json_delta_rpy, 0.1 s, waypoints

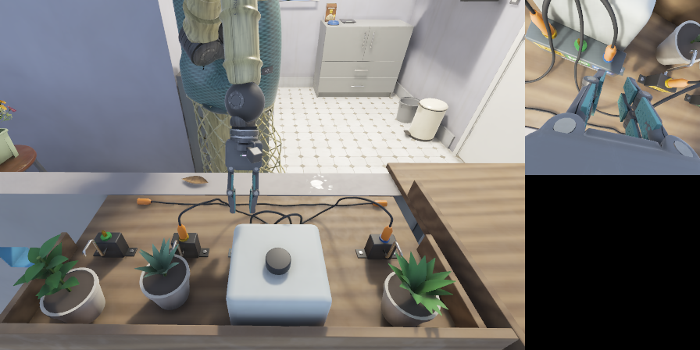R 683 -488 111, 32 -32 -89, -59 -80 8, 32. Camera 1052 -732 559, -59 49 -64, 64 77 0

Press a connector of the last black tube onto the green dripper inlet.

{"arm": {"position": {"x": -18.1, "y": -9.3, "z": 12.2}, "rotation": {"roll": -0.1, "pitch": 6.5, "yaw": 4.8}, "grip": 0.28}}
